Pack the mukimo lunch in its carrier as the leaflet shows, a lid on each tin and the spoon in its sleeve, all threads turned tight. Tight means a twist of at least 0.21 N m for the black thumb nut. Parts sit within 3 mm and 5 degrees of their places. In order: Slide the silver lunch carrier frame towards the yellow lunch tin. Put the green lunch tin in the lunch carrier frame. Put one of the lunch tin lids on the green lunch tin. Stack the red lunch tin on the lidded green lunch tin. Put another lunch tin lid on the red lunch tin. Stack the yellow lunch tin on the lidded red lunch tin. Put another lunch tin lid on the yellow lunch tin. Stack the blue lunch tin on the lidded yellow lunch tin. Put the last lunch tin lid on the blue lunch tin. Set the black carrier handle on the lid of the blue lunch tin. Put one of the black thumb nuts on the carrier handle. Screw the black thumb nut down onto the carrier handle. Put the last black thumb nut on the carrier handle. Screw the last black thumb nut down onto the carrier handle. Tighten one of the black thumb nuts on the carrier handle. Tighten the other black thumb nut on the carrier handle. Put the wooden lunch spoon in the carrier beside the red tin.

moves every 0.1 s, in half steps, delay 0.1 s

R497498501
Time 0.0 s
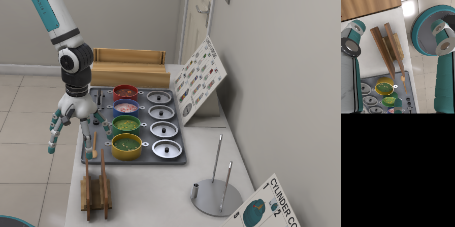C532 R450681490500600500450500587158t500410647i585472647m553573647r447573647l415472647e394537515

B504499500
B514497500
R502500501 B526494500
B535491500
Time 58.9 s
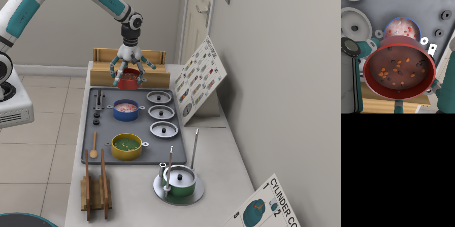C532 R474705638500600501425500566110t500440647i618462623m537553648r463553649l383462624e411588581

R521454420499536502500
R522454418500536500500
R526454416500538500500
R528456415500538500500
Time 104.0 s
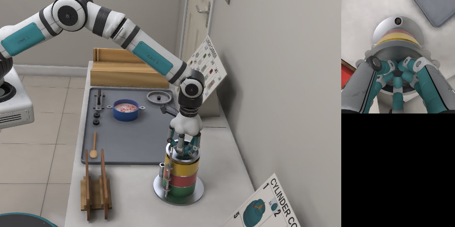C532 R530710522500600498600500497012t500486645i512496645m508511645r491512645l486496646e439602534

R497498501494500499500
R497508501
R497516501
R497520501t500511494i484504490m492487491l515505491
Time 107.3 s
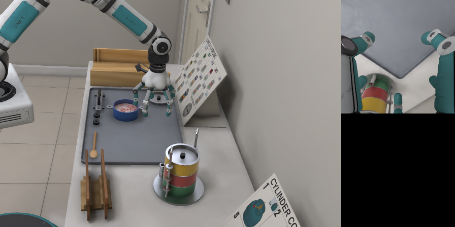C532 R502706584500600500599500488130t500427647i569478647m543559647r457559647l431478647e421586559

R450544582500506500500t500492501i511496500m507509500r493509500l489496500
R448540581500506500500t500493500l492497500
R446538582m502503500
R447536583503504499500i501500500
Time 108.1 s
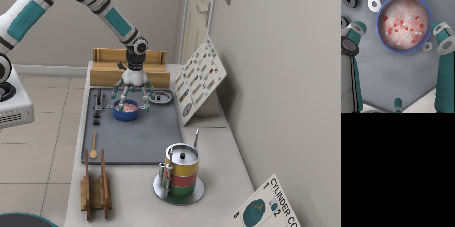C532 R480724621500600500598500480158t500412646i584473646m552571647r448571647l416473647e419592578

R467528553500502500500
R481516528503502499500
hold
hold
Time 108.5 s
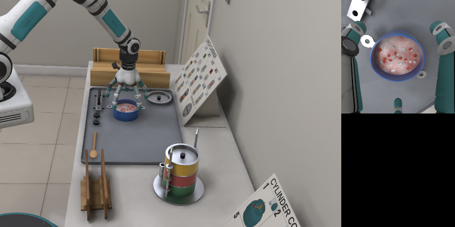C532 R473731633500600499598500478158t500412646i584473646m552571647r448571647l416473647e418596586

hold
hold
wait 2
R500496496
hold
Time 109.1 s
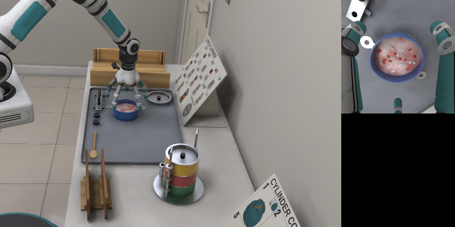C532 R473731633500600500598500478158t500412646i584473646m552571647r448571647l416473647e418596585

R500498496
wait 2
Ri502500500l498500499
Rt500499500i509497497r500501500l491497496
Ri515495493m500501500r499501500l483495492
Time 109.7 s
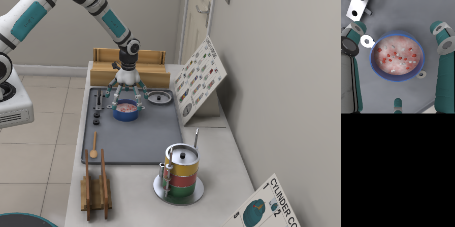C532 R473730633500600500598500478158t500412646i584473646m552571647r448571647l416473647e419596585

Rt500498500i519494489m501502500r499501500l480493489
Ri520493486l482494488
Ri515495489l487496490
hold
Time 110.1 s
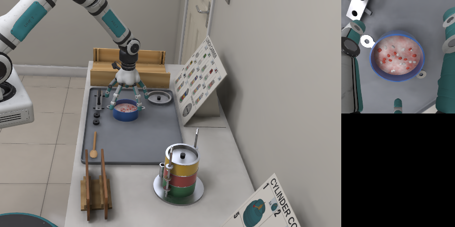C532 R473730633500600500598500478158t500410646i604466636m553573646r447572647l395466636e418596585

Rl496499496
hold
R499506497t500504500m498497500r502497500
R497520498t500507500m496494500r504494500
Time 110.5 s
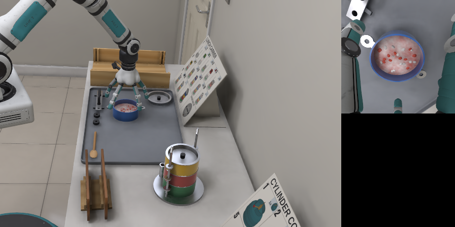C532 R473730633500600500598500478158t500410647i613463629m553573647r447572647l388464630e418596585

R497532498500498500500t500510500m494492500r506492500
R497538498t500510500m494492500r506492500
R499536497t500504501m498497501r503497501l500500501
R499528497t500496500m500501500r500501500l499500500
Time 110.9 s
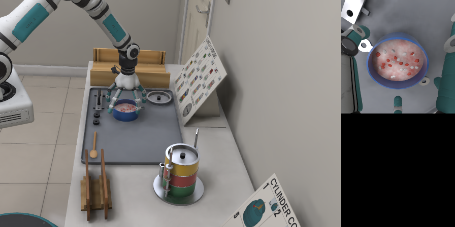C532 R473737633500600500598500479143t500421647i613463629m547564647r453564647l388464629e421599587

R499518497t500497500m499499500r501499500
Rt500502499r501498499
R499500497t500505499m498497499
Rt500511501i499501501m496494501r504494501l502500502
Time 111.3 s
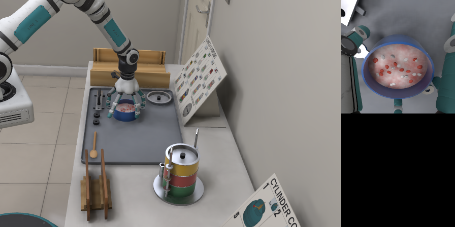C532 R473741633500600500598500479140t500420647i613463629m545563647r455562647l387463629e422602589

Rt500501500i500500499m501500500r500500499l501500500
Rt500514501i504499496m492489501r508489501l496498496
Ri503499497m492489501r508489501l496499496
Rt500512500i500500499m492489501r508489501l499500499
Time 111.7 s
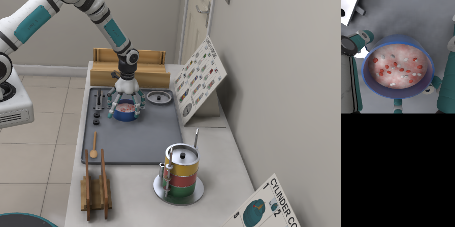C532 R473741633500600500598500479128t500428647i613463629m543559648r458558647l387463629e422602589

Rt500509499i500500499m492489500r508489500l501500500
Rt500510499i499500500m492489500r508489500
Rt500513499i498500501l501500501
Rt500518498l502501501
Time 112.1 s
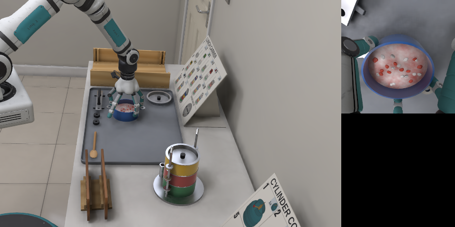C532 R473741633500600500598500479110t500436647i612464629m537550648r463550648l387463628e422602589

Rt500521498
Rt500524497
Rt500524497i502500499
hold
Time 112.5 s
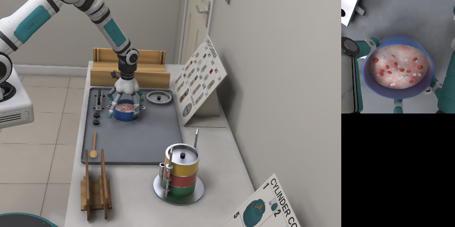C532 R473741633500600500598500479110t500439647i610464630m537552648r463552648l391465631e422602589

hold
R499482497
R499462497
R502430497
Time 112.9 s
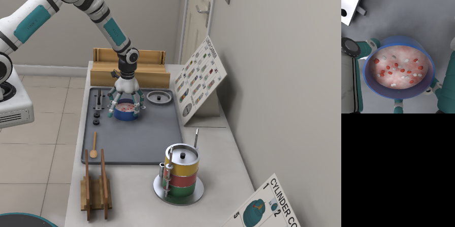C532 R473740633500600500598500479110t500440647i612464629m537553649r463553648l391465631e422601588

R502406492
R511398474500496500500
R521406452500492500500
R533422431499490502500
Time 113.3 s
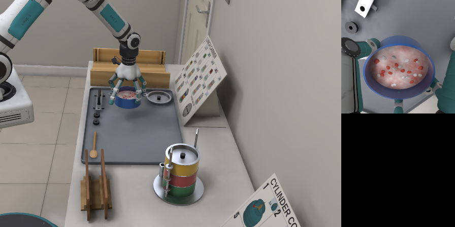C532 R474721629501600500598499481110t500440647i612464629m537553649r463553648l391465631e416592582

R539436416499488502500
R543448409500486500500
R542456407500486500500
R542460404500484500500
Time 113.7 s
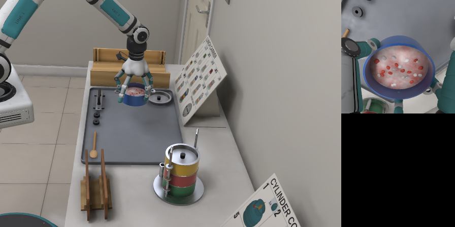C532 R483708612500600501600500491110t500440647i612464629m537553649r463553648l391465631e414584570

R542460404498482499500
R538458402498480499500
R535458403498478499500
R534454404500476500500
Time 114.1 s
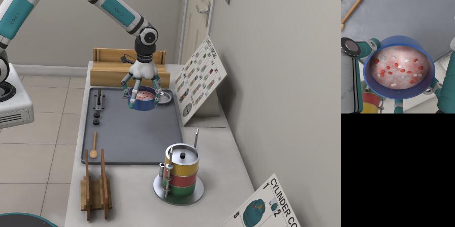C532 R492700591500600500600500505110t500440647i612464629m537553649r463553648l391465631e413581561

R533450406500472500500
R534452404498472499500
R537456404498472499500
R543462405498474499500
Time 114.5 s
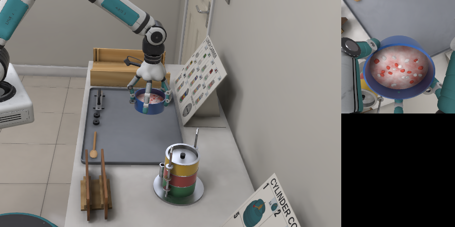C532 R499691571500600500597500525110t500440647i612464629m537553649r463553648l391465631e412579552

R548468405500476500500
R551476407500480500500
R556482408498482499500
R558486409498482499500
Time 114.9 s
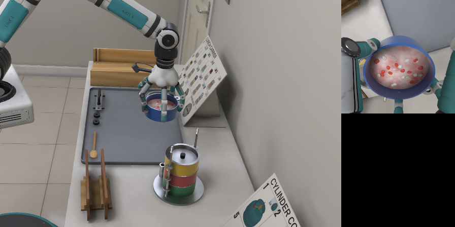C532 R510685551500600501591500542110t500440647i612464629m537553649r463553648l391465631e416581546

R559488410498484499500
R559490410498486499500
R558494411500486500500
R550500425501490498500
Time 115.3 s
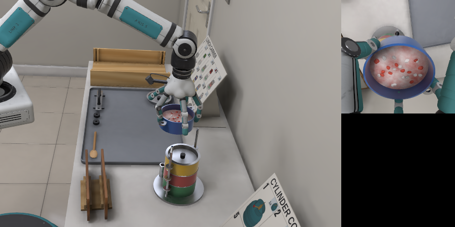C532 R523683531500600500585500552110t500440647i612464629m537553649r463553648l391465631e426588539

R539506444499492497500
R519502472
R503498490
hold
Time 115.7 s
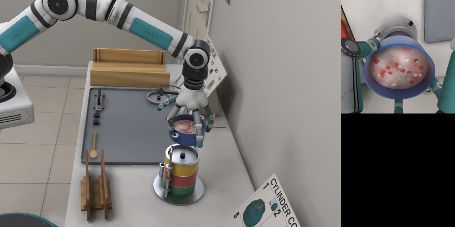C532 R531685521500600501582500557110t500440647i612464629m537553649r463553648l391465631e433595534

hold
hold
hold
R498496503
R497494505
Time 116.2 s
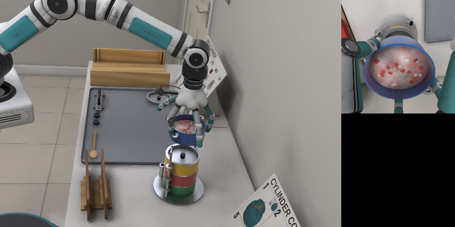C532 R531685521500600500583500556110t500440647i612464629m537553649r463553648l391465631e433595534

hold
hold
hold
R494522499
R492544498
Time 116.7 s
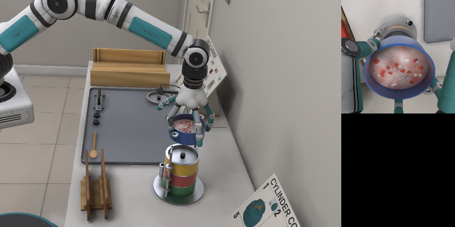C532 R531685521500600500583500556110t500440647i612464629m537553649r463553648l391465631e433595534

R492548498
R496538500501500498500
R497526501
R497518501
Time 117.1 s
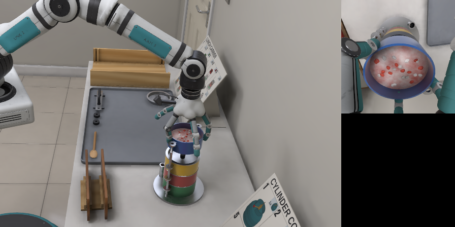C532 R530695521501600501583499556110t500441647i612464629m537554649r463553648l391465631e434596534

hold
R497500501
hold
hold
R497514501
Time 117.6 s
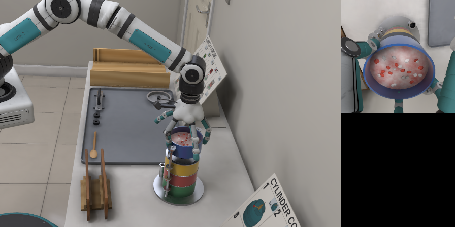C532 R530698521501600501583499556110t500441647i612464629m537554649r463553648l391465631e435597533

R497530501
R497532501
R497522501
R497510501
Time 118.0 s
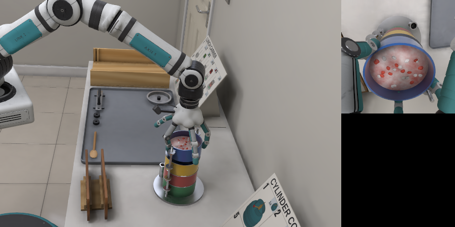C532 R530703521501600501583499556110t500441647i612464629m537554648r463553648l391465631e437599533

hold
hold
hold
Rt500488500m505506500r495507500
Rt500493501m502503501r497505500
